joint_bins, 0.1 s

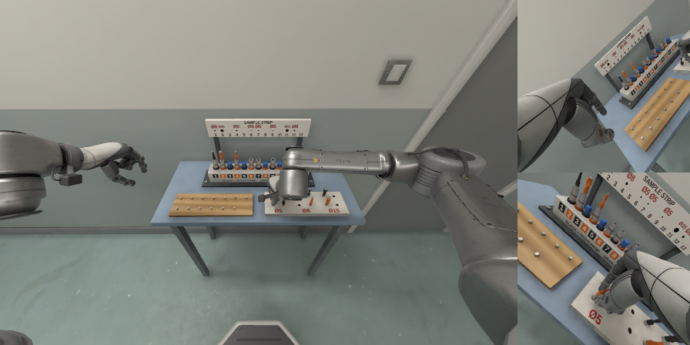R joints 68 45 -74 114 -141 75 -102, 560 -55 44, 2 0 -100, 98 18 2, 0, tips 17 38 134, 18 61 136, 6 48 75, -11 43 65. L joints 43 112 -60 142 41 -26 64, 507 362 230, 19 -7 -98, -92 33 -21, 18, tips 15 -27 134, 17 -75 136, 7 -47 80, -11 -44 71. Torso joints 723. Base. Head 0 43. Camera 137 2 594, 72 0 -69, 0 -100 0

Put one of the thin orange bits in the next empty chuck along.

134 126 131 125 131 132 128 1 128 128 128 128 128 128 128 128 127 128 128 127 128 128 128 128 128 128 128 45 128 128 128 128 128 128 128 128 128 128 128 128 128 128 128 128 128 128
